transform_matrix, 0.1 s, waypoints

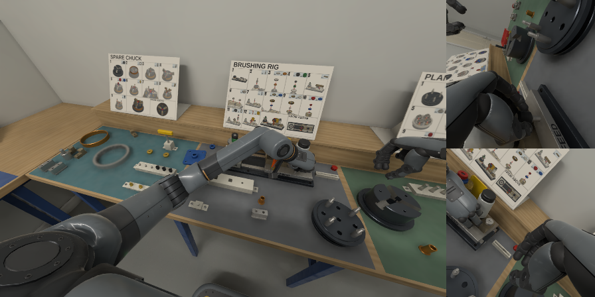R 497 -340 1086, 0 0 -100, 99 17 0, 16, tips 17 31 123, 25 63 124, 6 63 125, -13 40 67. L 586 -165 944, 53 -9 -84, 2 100 -9, 17, tips 17 -31 124, 25 -64 125, 6 -64 125, -13 -41 67. Base. Head 15 42. Camera 131 21 1400, 72 19 -67, 26 -97 0
right matrix: -0.168 0.986 -0.004 0.497 0.986 0.168 -0.003 -0.340 -0.002 -0.004 -1.000 1.086; gripper: 0.016; thumb: 0.017 0.031 0.123; index: 0.025 0.063 0.124; middle: 0.006 0.063 0.125; ring: -0.013 0.040 0.067
left matrix: -0.849 0.022 0.528 0.586 -0.028 0.996 -0.087 -0.165 -0.528 -0.089 -0.845 0.944; gripper: 0.017; thumb: 0.017 -0.031 0.124; index: 0.025 -0.064 0.125; middle: 0.006 -0.064 0.125; ring: -0.013 -0.041 0.067
base: 0.000 0.000 0.000
head: 0.262 0.734

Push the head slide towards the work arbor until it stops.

right matrix: -0.169 0.986 -0.004 0.498 0.986 0.169 -0.003 -0.340 -0.002 -0.005 -1.000 1.086; thumb: 0.017 0.030 0.124; middle: 0.006 0.063 0.124
left matrix: -0.849 0.021 0.528 0.586 -0.029 0.996 -0.086 -0.164 -0.528 -0.088 -0.845 0.944; gripper: 0.000; thumb: 0.021 -0.062 0.109; index: 0.024 -0.049 0.119; middle: 0.006 -0.050 0.118; ring: -0.013 -0.041 0.064
head: 0.265 0.734
